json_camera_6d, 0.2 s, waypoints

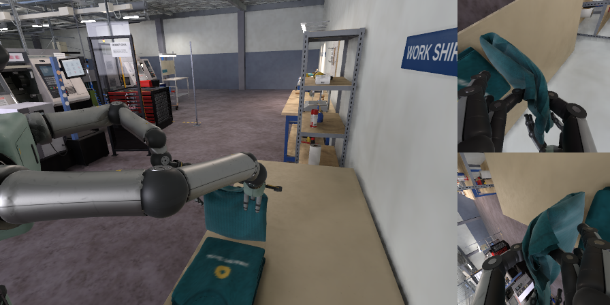R 103 148 964, 10 35 93, -19 93 -33, 3, tips 0 -13 143, 23 78 145, 0 8 144, -23 78 145. L -93 135 1027, 66 47 58, 46 -87 17, 3, tips 0 14 143, 23 -78 145, 0 -6 143, -23 -77 145. Base. Camera 822, -3 -93 -36
{"right": {"position": [0.103, 0.148, 0.964], "rotation": [0.976, 0.147, -0.161, -0.193, 0.925, -0.326], "gripper": 0.003, "thumb": [0.000, -0.013, 0.143], "index": [0.023, 0.078, 0.145], "middle": [0.000, 0.008, 0.144], "ring": [-0.023, 0.078, 0.145]}, "left": {"position": [-0.093, 0.135, 1.027], "rotation": [-0.587, -0.154, 0.795, 0.462, -0.870, 0.173], "gripper": 0.003, "thumb": [0.000, 0.014, 0.143], "index": [0.023, -0.078, 0.145], "middle": [0.000, -0.006, 0.143], "ring": [-0.023, -0.077, 0.145]}, "base": [0.000, 0.000, 0.000]}

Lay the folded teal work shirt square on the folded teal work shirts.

{"right": {"position": [0.103, 0.167, 0.963], "rotation": [0.976, 0.152, -0.153, -0.197, 0.916, -0.349], "gripper": 0.000, "thumb": [0.000, 0.014, 0.128], "index": [0.023, 0.078, 0.145], "middle": [0.000, -0.029, 0.117], "ring": [-0.023, 0.078, 0.145]}, "left": {"position": [-0.094, 0.154, 1.026], "rotation": [-0.588, -0.144, 0.796, 0.472, -0.860, 0.193], "gripper": 0.000, "thumb": [0.000, -0.011, 0.129], "index": [0.023, -0.077, 0.146], "middle": [0.000, 0.028, 0.119], "ring": [-0.023, -0.078, 0.145]}, "base": [0.000, 0.000, 0.000]}
